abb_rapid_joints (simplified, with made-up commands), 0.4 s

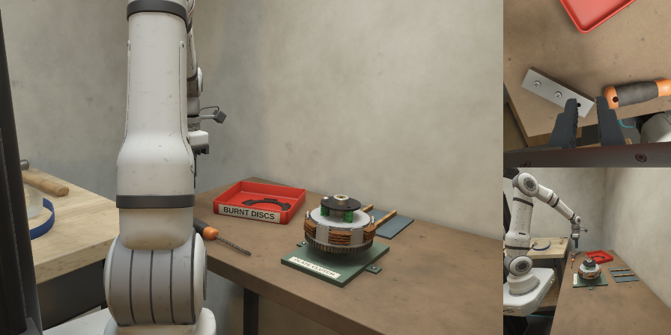R joints -55 12 113 0 56 52, 317 362 95, 0 0 -100, 4 -100 0, 20. Torso joints 392. Camera -158 -445 384, 61 75 -26, 78 -63 2
MoveAbsJ [-54.6,11.8,112.7,0.2,55.6,52.3], v10, fine, tool0;
g_MoveTo 19.6;
Set_torso [392.2];

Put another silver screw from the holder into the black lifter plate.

MoveAbsJ [-59.1,18.1,110.8,0.5,51.0,49.1], v200, fine, tool0;
